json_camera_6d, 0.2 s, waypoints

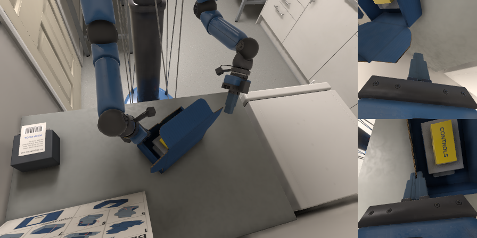R -126 54 759, 23 19 95, 68 66 -30, 3. L 185 -33 752, -24 95 21, 79 6 60, 0. Base. Camera 756, 12 -51 -85
{"right": {"position": [-0.126, 0.054, 0.759], "rotation": [0.691, -0.723, -0.022, 0.685, 0.664, -0.301], "gripper": 0.003}, "left": {"position": [0.185, -0.033, 0.752], "rotation": [-0.560, -0.311, 0.768, 0.794, 0.062, 0.605], "gripper": 0.000}, "base": [0.000, 0.000, 0.000]}

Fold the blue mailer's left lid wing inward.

{"right": {"position": [-0.126, 0.054, 0.759], "rotation": [0.691, -0.722, -0.023, 0.684, 0.664, -0.302], "gripper": 0.000}, "left": {"position": [0.171, -0.015, 0.745], "rotation": [-0.541, -0.336, 0.771, 0.817, 0.008, 0.577], "gripper": 0.000}, "base": [0.000, 0.000, 0.000]}
